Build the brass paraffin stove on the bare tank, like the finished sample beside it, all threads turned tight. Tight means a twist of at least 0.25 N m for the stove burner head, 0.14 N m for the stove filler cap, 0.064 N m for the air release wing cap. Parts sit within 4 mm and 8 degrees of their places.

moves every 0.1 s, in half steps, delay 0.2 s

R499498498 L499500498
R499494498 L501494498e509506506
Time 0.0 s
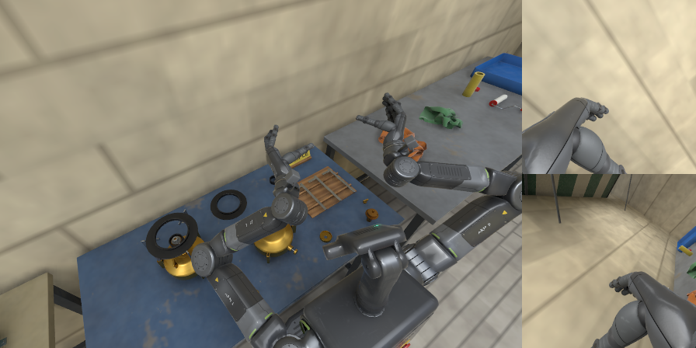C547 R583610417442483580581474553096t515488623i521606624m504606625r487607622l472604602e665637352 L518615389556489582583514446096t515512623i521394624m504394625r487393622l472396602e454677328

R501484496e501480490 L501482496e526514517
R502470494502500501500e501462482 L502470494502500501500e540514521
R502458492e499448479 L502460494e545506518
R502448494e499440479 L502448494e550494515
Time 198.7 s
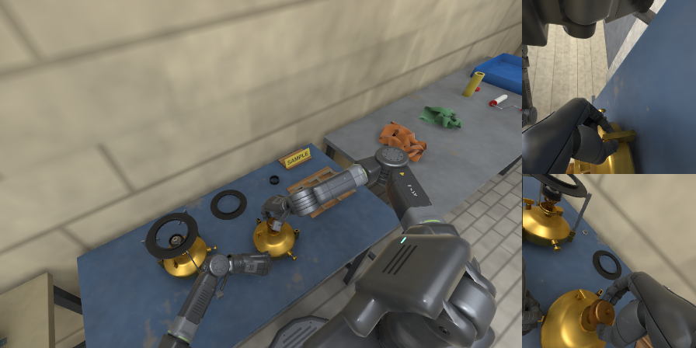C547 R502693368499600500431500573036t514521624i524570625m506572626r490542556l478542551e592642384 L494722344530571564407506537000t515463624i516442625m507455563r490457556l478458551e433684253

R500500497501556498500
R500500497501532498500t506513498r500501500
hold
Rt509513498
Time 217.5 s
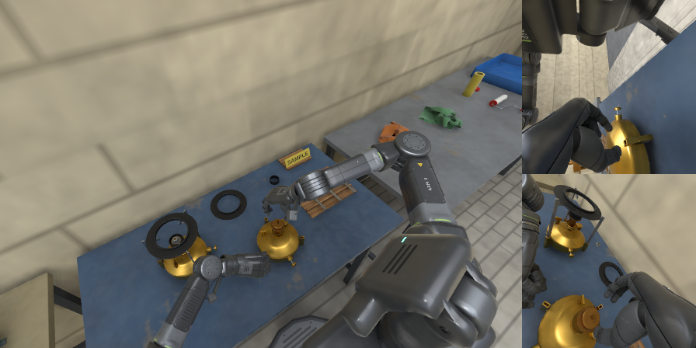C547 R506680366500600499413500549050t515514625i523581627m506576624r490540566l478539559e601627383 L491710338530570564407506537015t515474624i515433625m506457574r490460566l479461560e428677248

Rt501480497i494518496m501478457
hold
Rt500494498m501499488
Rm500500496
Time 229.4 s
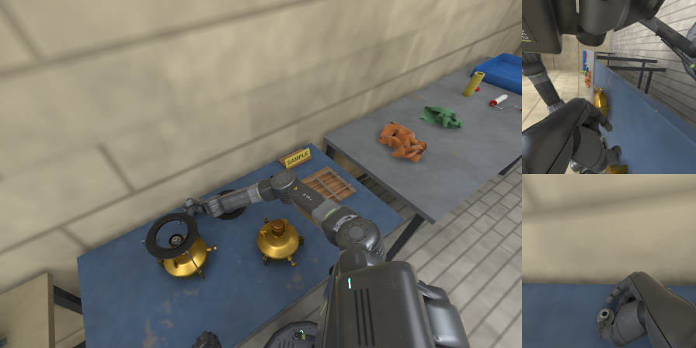C547 R402729398436572473461500592019t515523625i515570626m506544574r490540566l478539560e515665385 L450710280483571569405506470015t515474624i515433625m506457574r490460566l479461560e459677170

hold
hold
Rt500504500i500496500
Rt500506500i500494500
Rt500506500i500494500
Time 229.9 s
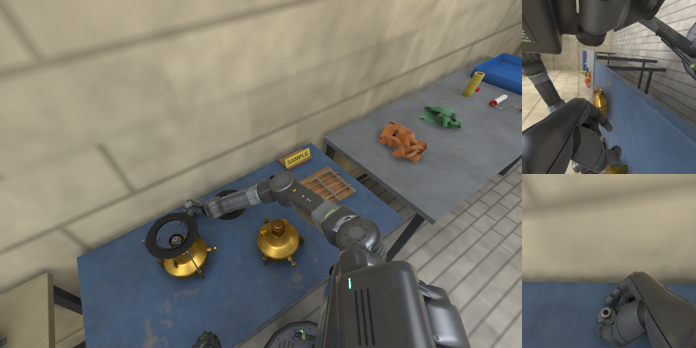C547 R401731398436572473461500592018t515523625i515570626m506544574r490540566l478539560e514667383 L450710280483571569405506470015t515474624i515433625m506457574r490460566l479461560e459677170

Rt500505500i500494500
Rt500505500i500494500
Rt500505500i501494500
Rt500505500i501494500
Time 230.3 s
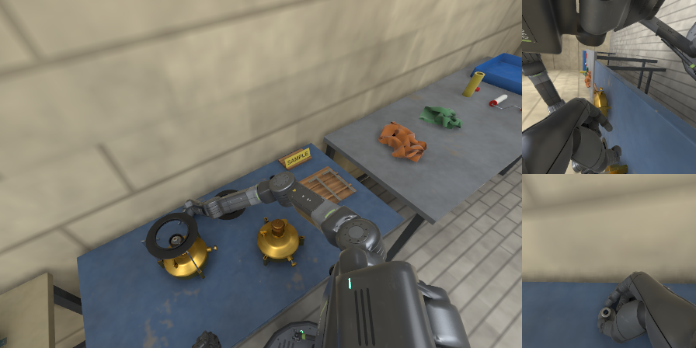C547 R401731398436572473461500592007t515530625i515562626m506543574r490540566l478539560e514667383 L450710280483571569405506470015t515474624i515433625m506457574r490460566l479461560e459677170

Rt500502499i500497499
Rt501506498i501493497m500500499r500500499l501500499
Rt501509497i502490496m500500497r500500497l501500497
hold
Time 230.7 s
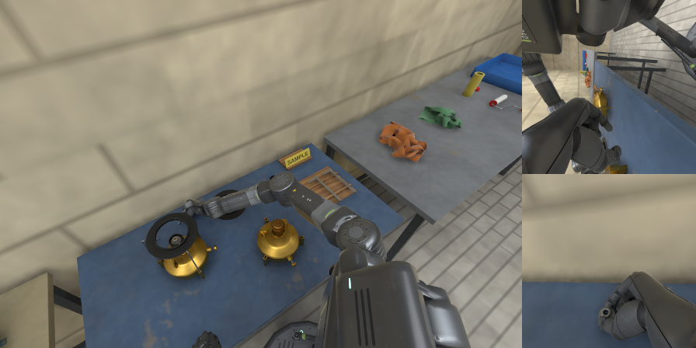C547 R401731398436572473461500592005t515532625i515560626m506543574r490540566l478539560e514667383 L450710280483571569405506470015t515474624i515433625m506457574r490460566l479461560e459677170

Ri501490497m500500497r500500497l501500497
Rm500500497r500500497l501500498
Rm500500497r500500497l500500498
Rm500500497r500500497l500500498
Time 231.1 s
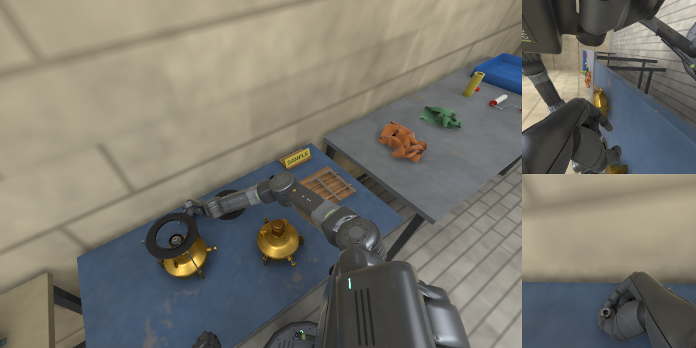C547 R401731398436572473461500592005t516532624i516560626m506544570r490540562l479540556e514667383 L450710280483571569405506470015t515474624i515433625m506457574r490460566l479461560e459677170

hold
R502492500m500500497r500501497l500501498
R502482500
R508464501500498500500e513474518
R517450503500496500500m500500497r500501498l500501498e523462527
